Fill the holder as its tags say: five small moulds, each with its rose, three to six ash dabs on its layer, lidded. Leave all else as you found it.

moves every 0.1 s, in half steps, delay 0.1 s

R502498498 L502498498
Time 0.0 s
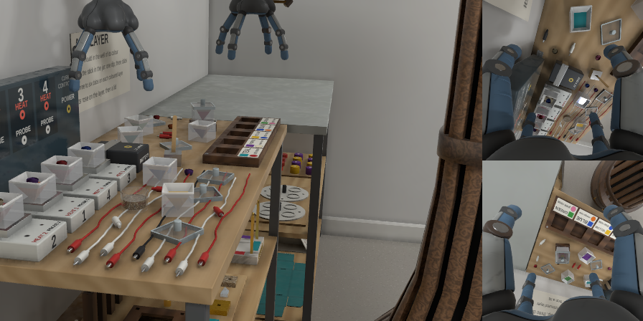C517 R511546690500600500449500414195t500390679i609500679m500609679r391500679e613481708 L428554588500600500551500586195t500610679i610500679m500390679r390500679e532491592

R496494500t500506500i494500500m500494500r506500500 L508498495
R488490503t500512500i489500500m500489500r511500500 L515498494
R475498511500492500500t500511500i489500500m500489500r511500500 L527500491
R463514516500484500500t500509500i489500500m500489500r511500500 L539500488
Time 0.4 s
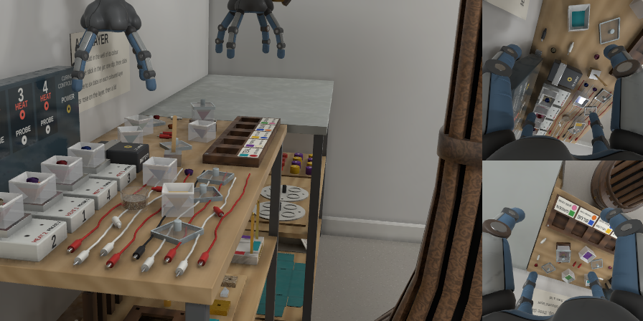C517 R509545691500600500450500414182t500399679i601500679m500601679r399500679e612480709 L430554588500600500551500586195t500610679i610500679m500390679r390500679e534492592

R456526519500476500500t500506500i489500500m500489500r511500500 L546500479
R454534521502470502500t500505500i489500500m500489500r511500500 L551498468
R458536521502470502500t500505500i489500500m500489500r511500500 L551498454
R462538518502472502500t500507500i489500500m500489500r511500500 L550496440
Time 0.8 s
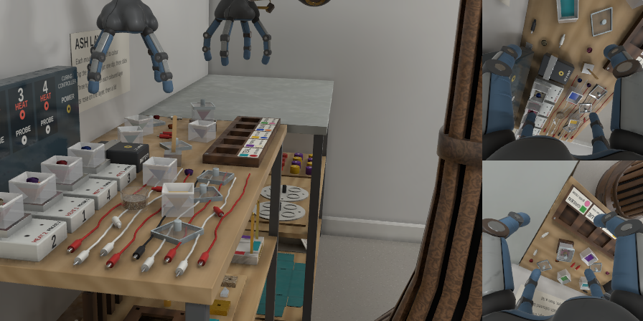C517 R499552696501600499468500405161t500408679i588500679m500588679r412500679e603477709 L441553583499600500551500586195t500610679i610500679m500390679r390500679e543497591

R471534513502478502500t500508500i489500500m500489500r511500500 L540498425e520504500
R483528506500486502500t500508500i489500500m500489500r511500500 L529498414e502484518
R492518503t500508500i489500500m500489500r511500500 L518496408e484476522
Rt500509500i489500500m500489500r511500500 L512496400e471482511
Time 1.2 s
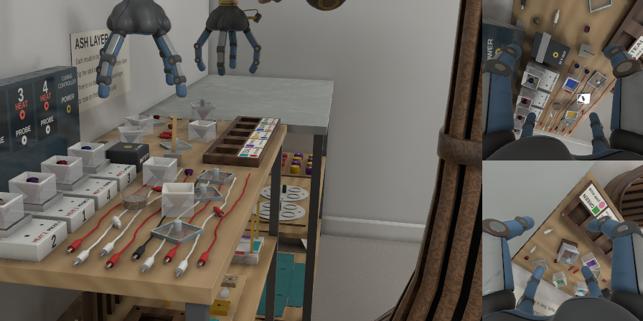C517 R493559699501600499481499402138t500417679i575500679m500575679r425500679e597476708 L449553566499600501551500586195t500610679i610500679m500390679r390500679e549499590

R500498496502500502500t500509500i488500500m500488500r512500500 L507496395e461480510
Rt500509500i488500500m500488500r512500500 L507496393e454484505
Rt500509500i488500500m500488500r512500500 L507496393e446482504
Rt500511500i487500500m500487500r513500500 L507496393e447492492
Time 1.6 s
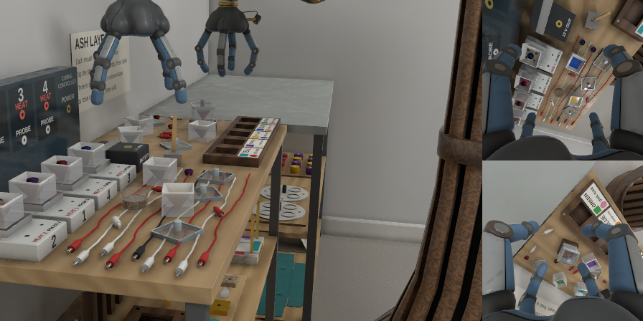C517 R493560699500600500482500402114t500428679i561500679m500561679r439500679e597477707 L450552543500600500551500586195t500610679i610500679m500390679r390500679e542495592

Rt500512500i487500500m500487500r513500500 L505494395e440490488
Rt500512500i489500500m500489500r511500500 L507494393e436490485
R502498498t500513500i494500500m500494500r506500500 L507496395e435496477
Rt500513500i496500500m500496500r504500500 L507496395e429488477
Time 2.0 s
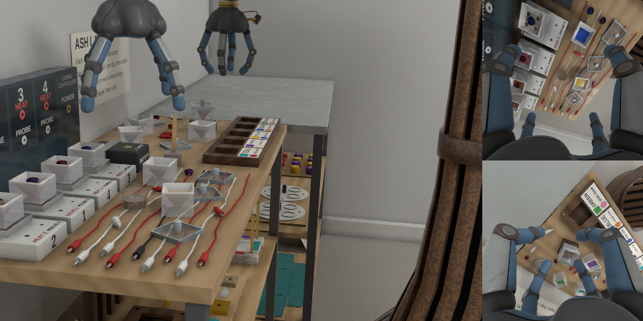C517 R493560699500600500482500402085t500443679i547500679m500547679r453500679e597477707 L451551520500600501552500586195t500610679i610500679m500390679r390500679e529493589

Rt500504499i493500498m500493498r507500498 L507496395e430492467
Rt500512496i480500493m500480493r520500493 L507496395e441510452
Rt500502499i499500499m500499499r501500499 L507496395e433498453
Rt500510498i493500497m500493497r508500497 L507496397e425486456
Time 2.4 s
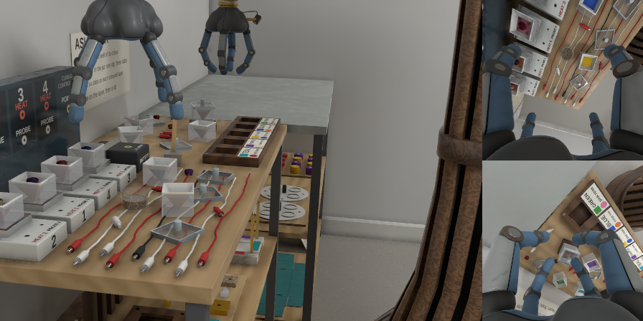C517 R493560700500600500481500402060t500455677i535500676m500535676r465500676e597477707 L453550497500600500551500586195t500610679i610500679m500390679r390500679e514493581

Rt500499502i511500504m500511504r489500504 L505496397e434498445
L507496397e446512431
Rr491500503 L508494403e443496440
L507496413e438478450
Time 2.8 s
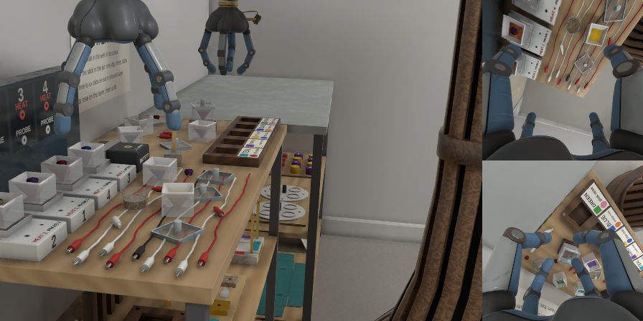C517 R493559699500600500481500402068t500456679i543500679m500543679r457500679e597477707 L454549471500600501551499586195t500610679i610500679m500390679r390500679e495492565

L504496427e453484455
Ri501500500m500501500 L504496441e472498461
L504496457
L503498472
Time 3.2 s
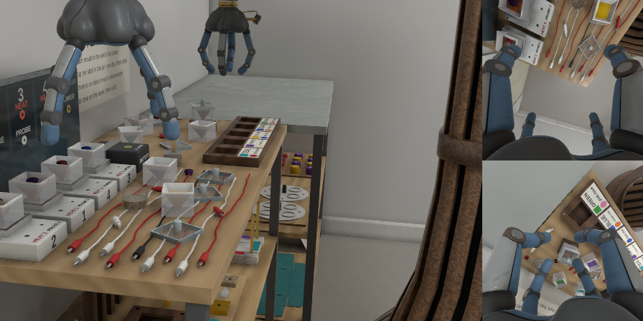C517 R493560699500600500481500402069t500456679i545500679m500545679r455500679e597477707 L454549459500600500551499586195t500610679i610500679m500390679r390500679e488490557

L502498484
hold
hold
hold
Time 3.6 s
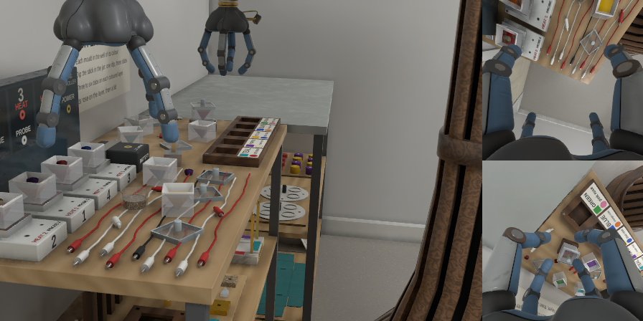C517 R493559699500600500481500402070t500456679i545500679m500545679r455500679e597477707 L454549456500600500551500586195t500610679i610500679m500390679r390500679e486490553

hold
hold
R504496498 L504498500
hold
hold
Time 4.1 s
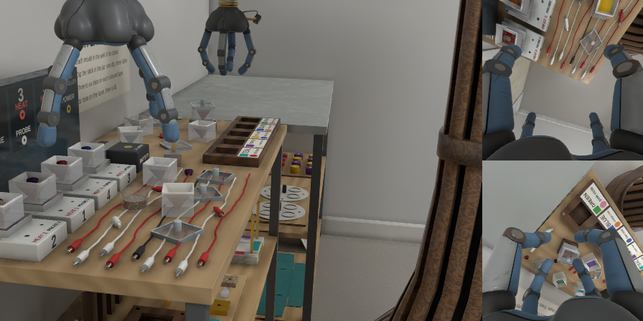C517 R493559699500600500482500402070t500456679i545500679m500545679r455500679e597477708 L455549456500600500551500586195t500610679i610500679m500390679r390500679e487490554

hold
B500500504
B500500515
B500500530
B500500544
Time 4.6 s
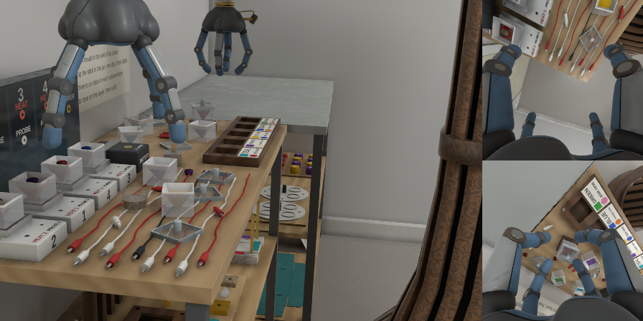C517 R488559696500600500485500401070t500456679i545500679m500545679r455500679e594477707 L458548451500600500548500587195t500610679i610500679m500390679r390500679e487490551

B500500554
B500500563
B500500568
L504500498 B500500571
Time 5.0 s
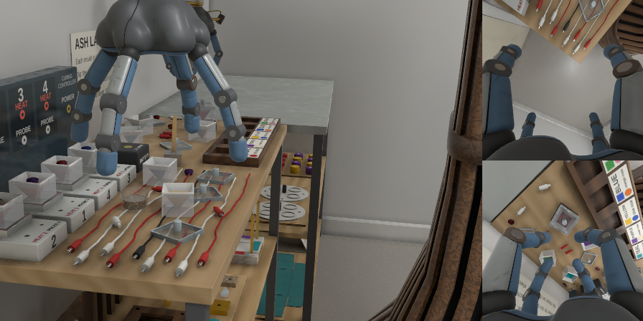C517 R465559671500600500502500400070t500456679i545500679m500545679r455500679e569477703 L478549426500600500532500595195t500610679i610500679m500390679r390500679e489490531

B500500569
B500500565
B500500557
B500500547
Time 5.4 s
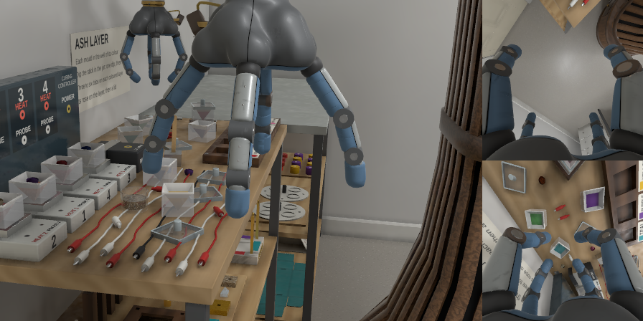C517 R444559639500600500523500403070t500456679i545500679m500545679r455500679e539477690 L508549401500600500512500599195t500610679i610500679m500390679r390500679e496490506

B500500534
B500500520
hold
hold
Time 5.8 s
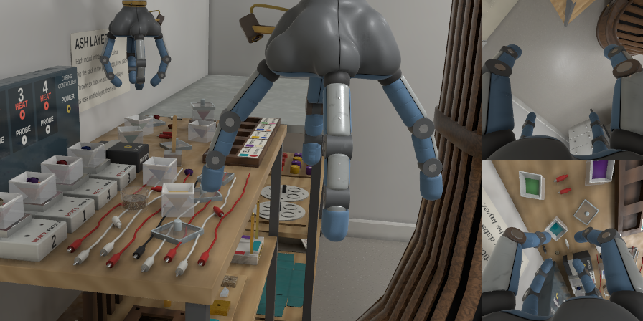C517 R437559623500600500532500405070t500456679i545500679m500545679r455500679e524477682 L522549392500600500503500600195t500610679i610500679m500390679r390500679e502490493

hold
hold
hold
hold
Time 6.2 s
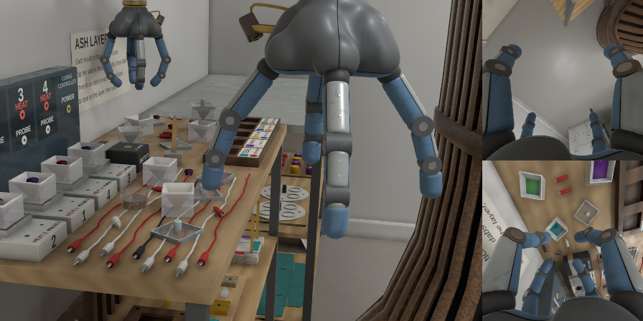C517 R437559624500600500531500405070t500456679i545500679m500545679r455500679e524477682 L522549393500600500503500600195t500610679i610500679m500390679r390500679e502490493

R502506500e495506494 L502506500e498506502
R502520500e495520494 L502520500e498520502
R502534500e495536494 L502536502e500534502
R502546502e495542494 L502546502e502542504
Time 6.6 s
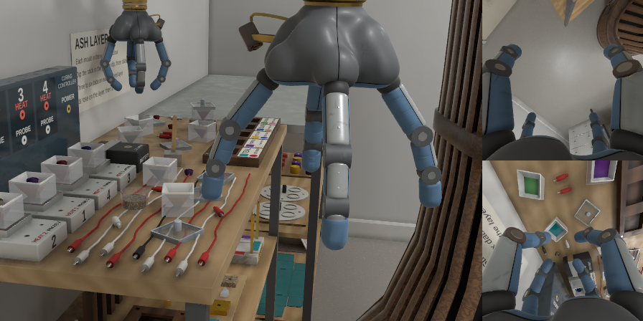C517 R437563624500600500531500405070t500456679i545500679m500545679r455500679e524479682 L522552393500600500503500600195t500610679i610500679m500390679r390500679e502492493

R502548502e495542494 L502546500e502542504
R502540500e495540494 L502542500e500540502
R502536500e495540494 L502538500e500540502
R502536500e495540494 L502538500e500538502
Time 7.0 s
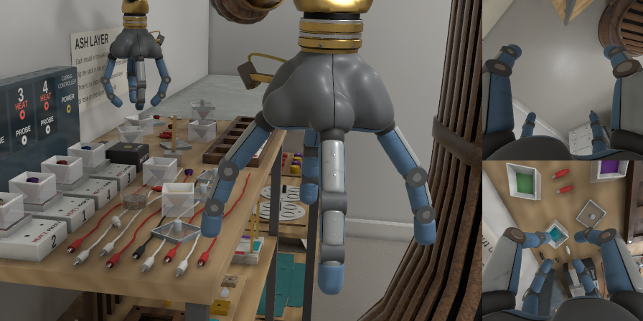C517 R437573624500600500531500405070t500456679i545500679m500545679r455500679e524489681 L521563393500600500503500600195t500610679i610500679m500390679r390500679e502502494

R502534502e496536496 L502534500e498536502
R502522502e494530501 L502522500e494532501
R502506500
hold
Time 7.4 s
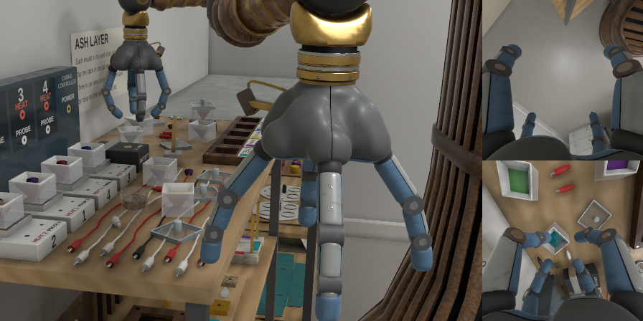C517 R437579624500600500531500405070t500456679i545500679m500545679r455500679e524497682 L521569393500600500503500600195t500610679i610500679m500390679r390500679e502510494

hold
hold
hold
R496492502
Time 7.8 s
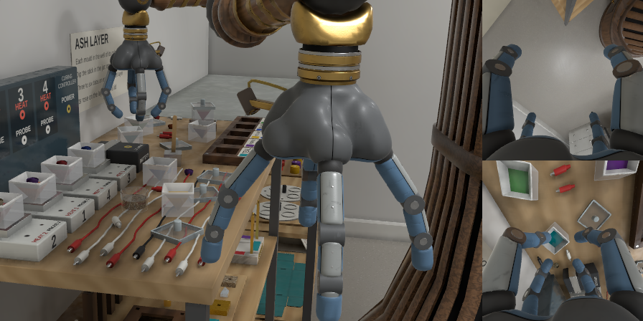C517 R437579624500600500531500405070t500456679i545500679m500545679r455500679e524497682 L522569393500600500503500600195t500610679i610500679m500390679r390500679e502510493

R490486505
R485504508
R481528510
R485534508
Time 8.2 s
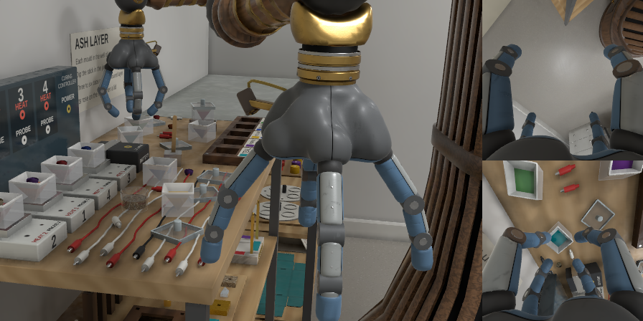C517 R434580625500600500532500405070t500456679i545500679m500545679r455500679e522496681 L521569393500600500503500600195t500610679i610500679m500390679r390500679e502510493

R492526505
R498514502
hold
hold
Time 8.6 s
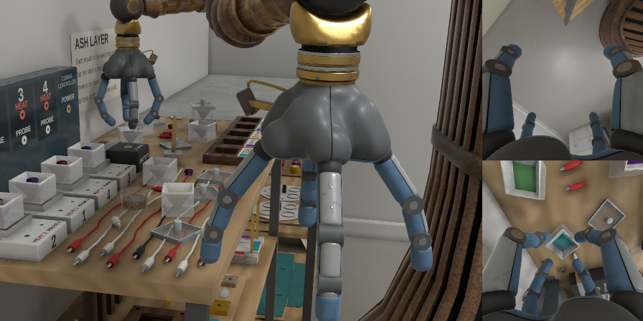C517 R432585626500600500531500405070t500456679i545500679m500545679r455500679e521498678 L521569393500600500503500600195t500610679i610500679m500390679r390500679e502510493

hold
R502512500500502500500
R502526500
R502528500
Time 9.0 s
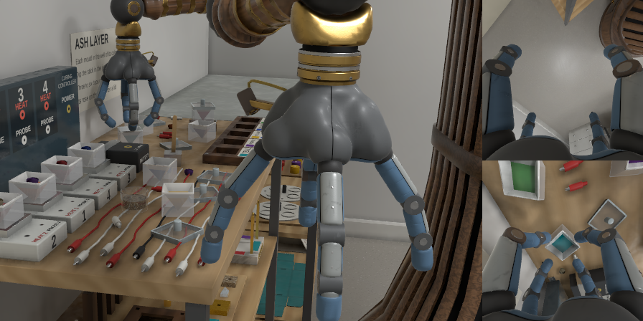C517 R432587626500600500531500405070t500456679i545500679m500545679r455500679e522498678 L522569393500600500503500600195t500610679i610500679m500390679r390500679e502510493

R502524500t500503500i496500500m500496500r503500500
R502514500t500508500i491500500m500491500r509500500
R502504500t500503500i498500499m500498499r502500499
R502500502t500504499i493500498m500493498r507500498
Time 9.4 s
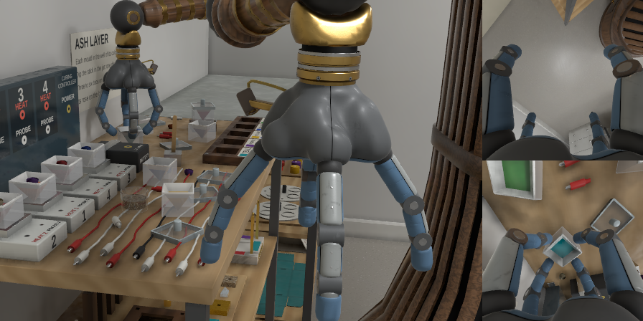C517 R432591626500600500531500405060t500461679i540500679m500540679r460500679e522501676 L521569393500600500503500600195t500610679i610500679m500390679r390500679e502510493

Rt500507497i490500496m500490496r510500496
Rt500507498
R502498500r508500498
R502496500
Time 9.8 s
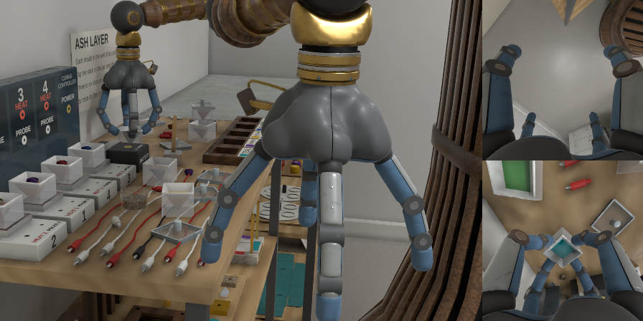C517 R432592626500600500531500405054t500463678i537500678m500536678r464500678e522501676 L521569393500600500503500600195t500610679i610500679m500390679r390500679e502510493

R506482499
R512466501
R534452500502506502500i493500498e515488527
R558446500504510504500e532494539
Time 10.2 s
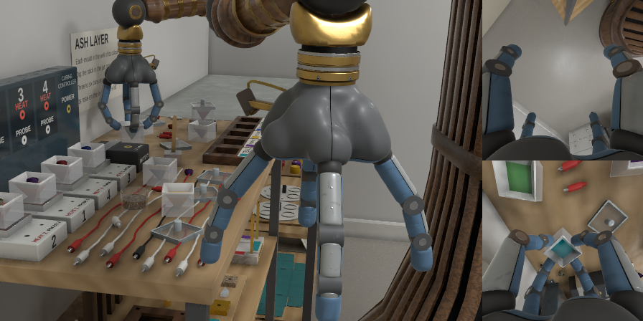C517 R434587626499600500530500405053t500463678i536500678m500536678r464500678e523500678 L521569393500600500503500600195t500610679i610500679m500390679r390500679e502510493

R578454496505514506500e546506539
R591464488505518506500
R598474480507520505500
R600482473507520505500
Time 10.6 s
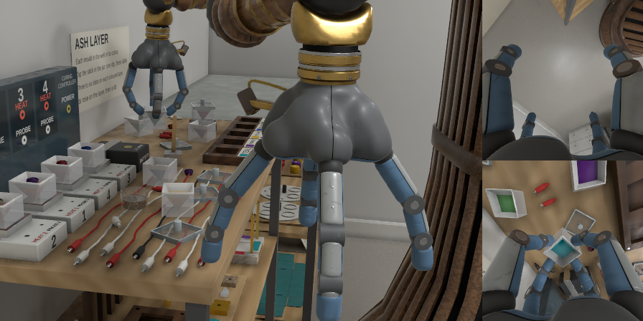C517 R451577625494600505518506402053t500463678i536500678m500536678r464500678e534501687 L522569393500600500503500600195t500610679i610500679m500390679r390500679e502510493

R597488468507522505500
R595492462507522507500
R594498456509522507500
R591504450509522505500
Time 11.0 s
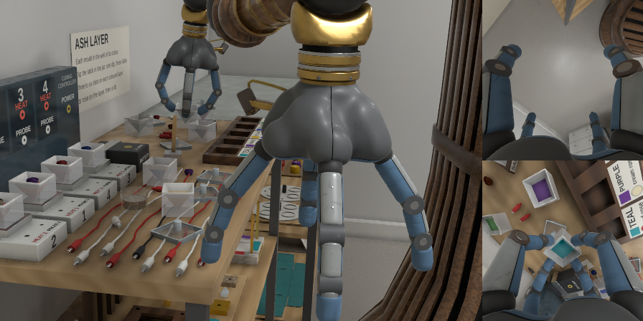C517 R475575616489599512499512401053t500463678i535500678m500536678r465500678e548510689 L522569393500600500503500600195t500610679i610500679m500390679r390500679e502510493

R587510445507520505500
R580514441507518505500
R569520444506514503500
R551524454504510502500
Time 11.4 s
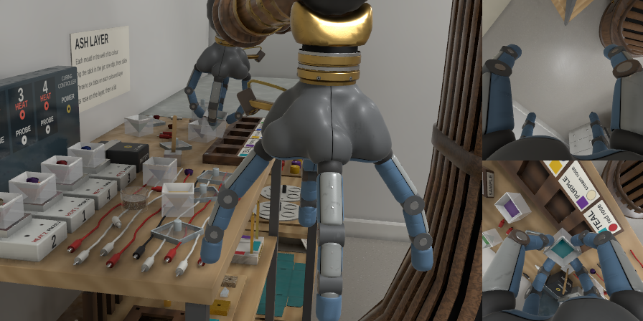C517 R490577605486597518486516402053t500463678i535500678m500536678r465500678e551517684 L522569393500600500503500600195t500610679i610500679m500390679r390500679e502510493

R531526471502508502500
R516522484500504500500 L502498502
R508514495
hold
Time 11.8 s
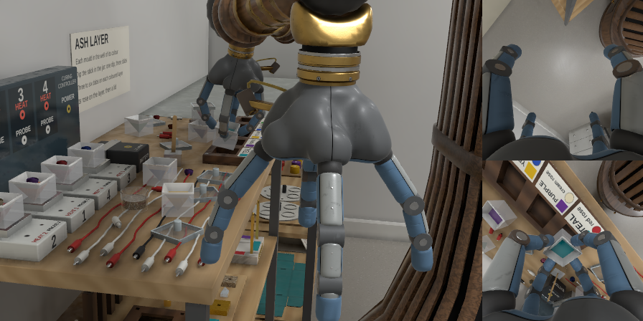C517 R496582599486597520481517403052t500464678i535500678m500536677r465500678e552522678 L521569392500600500503500600195t500610679i610500679m500390679r390500679e502510494

hold
hold
R502508500
R502516500
R504514496
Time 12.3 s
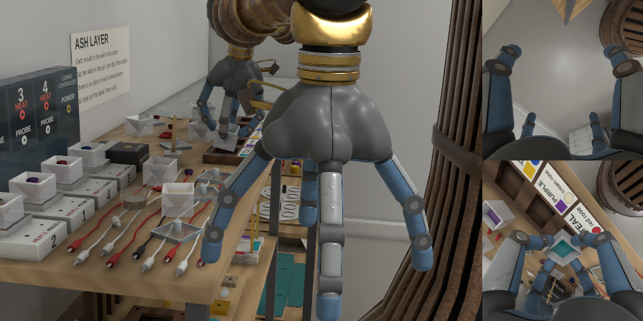C517 R496583600486597520481517403052t500464678i535500678m500535677r465500678e552522678 L522569393500600500503500600195t500610679i610500679m500390679r390500679e502510494

R505510493
R506508495
R504506498498500500500
R500506502491500495500
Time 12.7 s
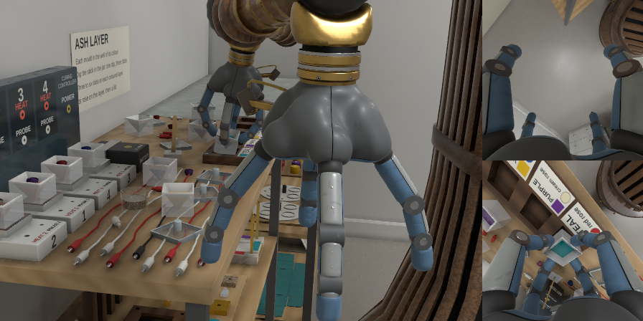C517 R496586599487597520481517403051t500464678i535499678m500535677r465500678e553523677 L522569393500600500503500600195t500610679i610500679m500390679r390500679e502510494

R499508506483500490500i495501498m500496499
R495510509478500486500
R495510511478500484500
R495510511483500488500
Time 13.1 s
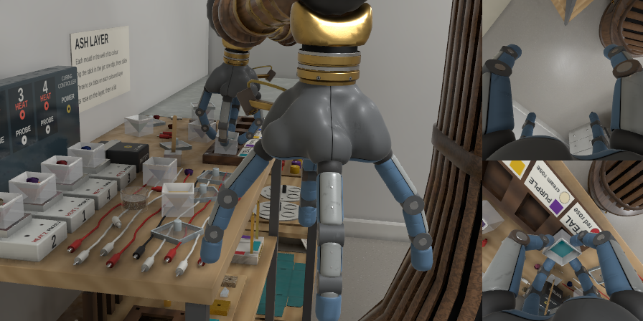C517 R495588600493599510482509402050t500464678i534499677m500534677r465499678e557522680 L521569393500600500503500600195t500610679i610500679m500390679r390500679e502510494

R497508508487500493500i497501499m500498499r504500498
R498502504492500497500t500501500i499500500m500499500r501500500
R500498502t500499500i500499500m500500499r499500500
Rt500498500i501499500m500501500r498500500
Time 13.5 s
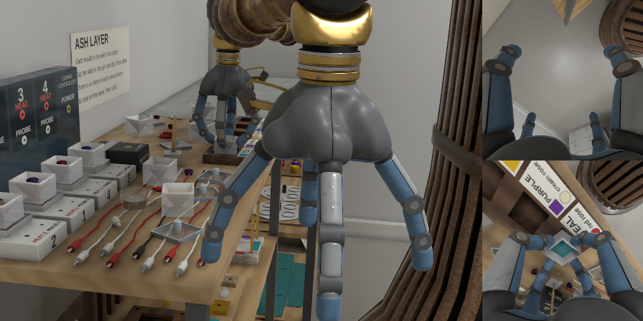C517 R495590601500600500483500402051t500464678i535500678m500535678r465500678e560522682 L522569393500600500503500600195t500610679i610500679m500390679r390500679e502510493

Rt500497500i502500500m500502500r498500500
Rt500497500i503500500m500502500r497500500
Rm500502500
Rt500499500
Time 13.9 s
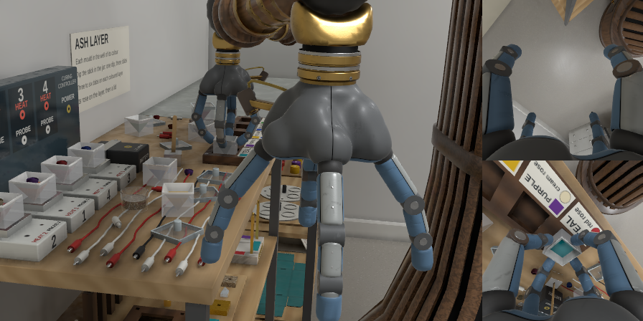C517 R495590601500600500483500402056t500461678i537499678m500536678r463500678e560522682 L522569393500600500503500600195t500610679i610500679m500390679r390500679e502510494

R502496502t500498500i503500500m500504500r497500500
R502482502t500496501i505501501m500506501r495500501
R502466496t500497500
R500460478t500497500i505501501m500505501r496500501
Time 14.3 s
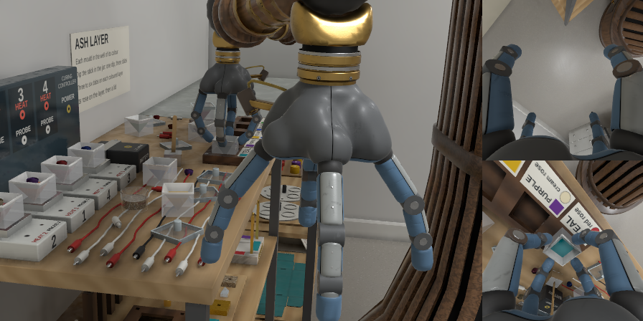C517 R495587601500600500482500402064t500457679i541499678m500541678r459500678e559522683 L522569393500600500503500600195t500610679i610500679m500390679r390500679e502510494

R493460456
R485470433502502500500
R477480414
R468490405500502500500
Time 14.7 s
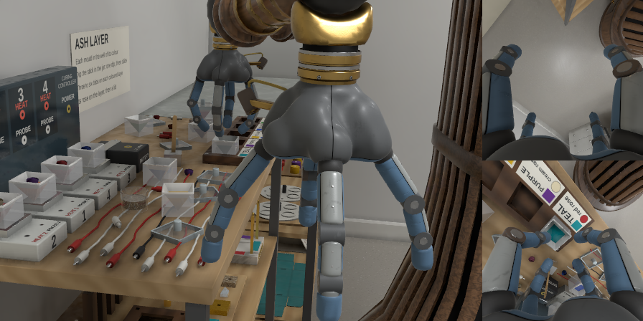C517 R492580592500600500482500402069t500455679i544500679m500544679r456500679e552523676 L522569393500600500503500600195t500610679i610500679m500390679r390500679e502510494

R458496408500504500500
R449502415
R441506420498502502500
R434510425
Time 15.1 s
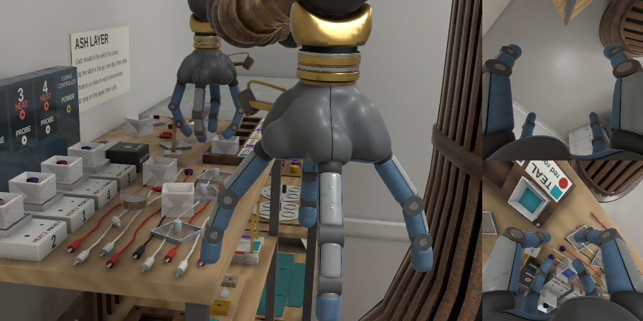C517 R483579571501600501480501402070t500455679i544500679m500545679r456500679e536526658 L521569392500600500503500600195t500610679i610500679m500390679r390500679e502510494

R431512433498504504500
R434512447
R439512460
R455512477e467480475
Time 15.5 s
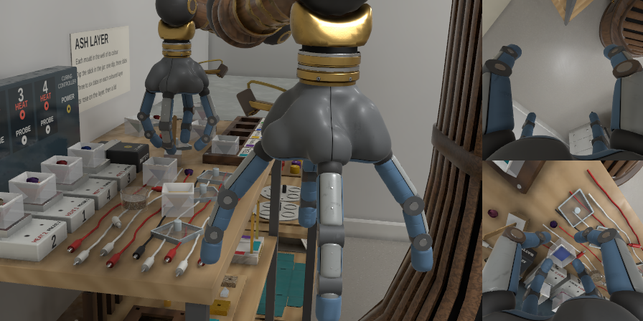C517 R468582556501600501478502403070t500455679i545500679m500545679r456500679e523522643 L521569392500600500503500600195t500610679i610500679m500390679r390500679e502510494

R471512491
R486506499
hold
R500498502
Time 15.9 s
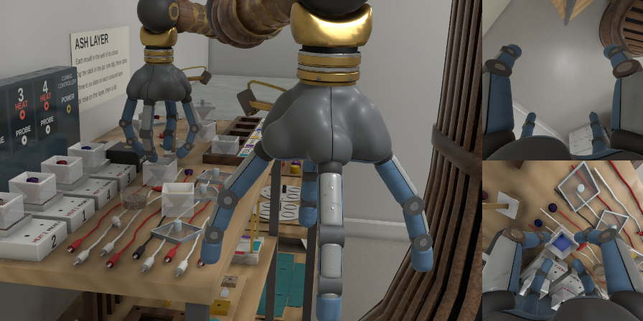C517 R461585552501600501478501403070t500455679i545500679m500545679r456500679e518519639 L521569392500600500503500600195t500610679i610500679m500390679r390500679e502510494

hold
hold
hold
hold
R502498504
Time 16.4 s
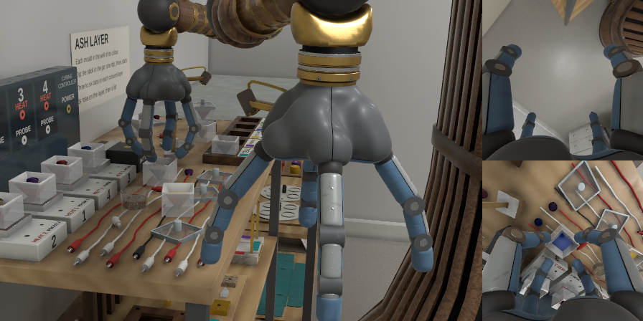C517 R461584552500600500478500403070t500455679i545500679m500545679r456500679e518519639 L522569392500600500503500600195t500610679i610500679m500390679r390500679e502510494

hold
hold
R502500502
hold
R502506502
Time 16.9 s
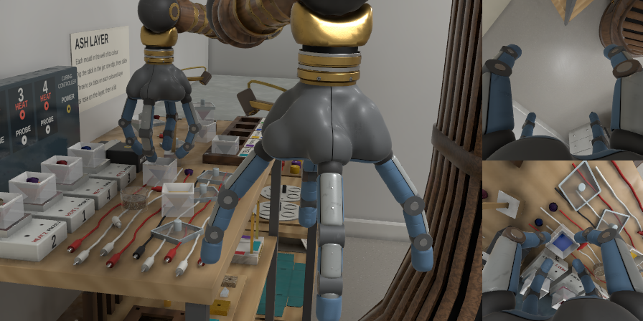C517 R461585552500600500478500403070t500455679i545500679m500545679r456500679e518519639 L522569392500600500503500600195t500610679i610500679m500390679r390500679e502510494

R502520504
R502528504498498500500
R502528504
R502520502t500505500i494500500m500495500r506500500
